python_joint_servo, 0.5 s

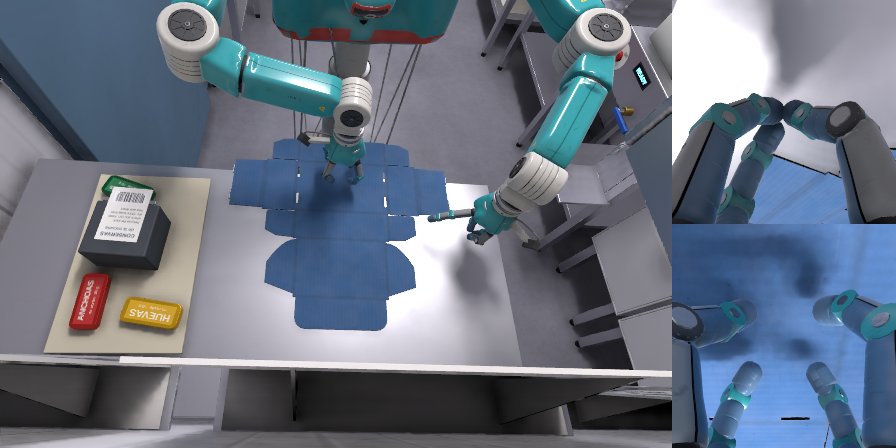R joints 75 29 -81 95 78 -80 -50, 414 -57 931, 0 0 -100, -65 76 0, 47, tips 0 -30 123, 31 0 124, 0 30 123, -30 0 123. L joints 75 37 -79 59 -86 74 22, 578 214 941, -1 -10 -99, 98 -22 1, 4, tips 0 8 123, 9 0 124, 0 -9 124, -97 0 107. Torso joints 533. Base. Camera 905 -158 1649, -44 10 -89, 6 99 8
right.servo_j([1.312, 0.498, -1.416, 1.653, 1.367, -1.395, -0.864])
right.gripper.move(0.047)
right.move_thumb(0.000, -0.030, 0.123)
right.move_index(0.031, 0.000, 0.124)
right.move_middle(0.000, 0.030, 0.123)
right.move_ring(-0.030, 0.000, 0.123)
left.servo_j([1.315, 0.650, -1.383, 1.023, -1.495, 1.295, 0.379])
left.gripper.move(0.004)
left.move_thumb(0.000, 0.008, 0.123)
left.move_index(0.009, 0.000, 0.124)
left.move_middle(0.000, -0.009, 0.124)
left.move_ring(-0.097, 0.000, 0.107)
torso.move(0.533)
base.move(0.000, 0.000, 0.000)

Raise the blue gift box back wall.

right.servo_j([1.298, 0.474, -1.471, 1.707, 1.206, -1.357, -0.750])
right.move_middle(0.000, 0.031, 0.123)
left.servo_j([1.314, 0.630, -1.375, 0.960, -1.477, 1.315, 0.249])
left.gripper.move(0.003)
left.move_thumb(0.000, 0.009, 0.122)
left.move_index(0.008, 0.000, 0.123)
left.move_middle(0.000, -0.008, 0.124)
left.move_ring(-0.098, 0.000, 0.106)
base.move(0.000, 0.000, -0.001)
